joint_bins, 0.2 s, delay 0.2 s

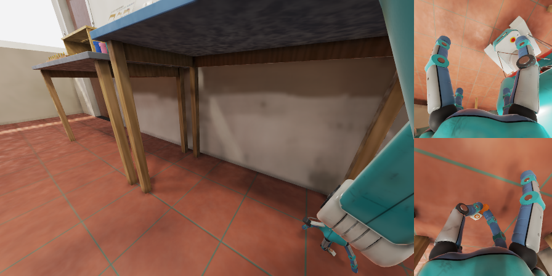R joints 37 10 95 55 -11 -60 10, 231 -594 55, 1 -4 -100, 0 -100 4, 5, tips 0 -9 124, 79 0 120, 0 9 124, -80 0 120. L joints 128 47 -47 112 -60 113 14, 391 91 763, 0 0 -100, 0 -100 0, 126, tips 0 73 123, 73 0 123, 0 -73 123, -73 0 123. Torso joints 19. Base. Head -29 23. Camera 165 -44 634, 81 -44 -39, -48 -88 0

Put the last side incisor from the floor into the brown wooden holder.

129 129 123 131 128 123 133 0 128 128 128 128 128 128 128 128 128 128 128 128 128 128 128 128 128 128 128 255 128 128 128 128 128 128 128 128 128 128 128 128 128 128 128 128 128 128
